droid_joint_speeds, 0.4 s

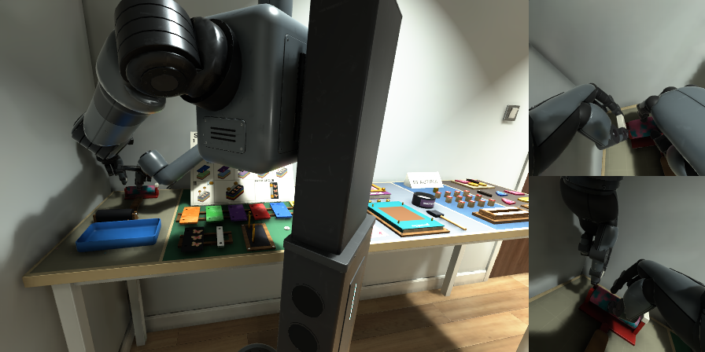R joints 64 25 -98 73 8 -73 135, 689 -33 52, 45 2 -89, 77 -51 38, 4, tips 18 34 123, 25 66 125, 6 43 72, -13 40 64. L joints 59 9 -39 42 49 -52 10, 738 5 73, -13 -15 -98, -91 41 6, 11, tips 20 -27 123, 25 -63 125, 6 -45 63, -14 -43 56. Torso joints 700. Base. Camera -236 431 389, 54 -79 -29, -82 -58 4

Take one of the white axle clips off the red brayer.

[-0.08, 0.61, 0.18, 0.77, -0.02, 0.16, 0.07, 0.78, -0.001, -0.031, 0.002, 0.003, 0.015, 0.000, 0.000, 0.000, 0.006, 0.000, 0.000, 0.003, -0.42, 0.29, 0.02, 0.78, -0.18, -0.20, 0.21, 1.00, -0.003, 0.009, 0.002, 0.001, -0.008, 0.004, 0.000, 0.000, 0.000, 0.000, 0.000, 0.000, 0.004, 0.000, 0.000, 0.000]
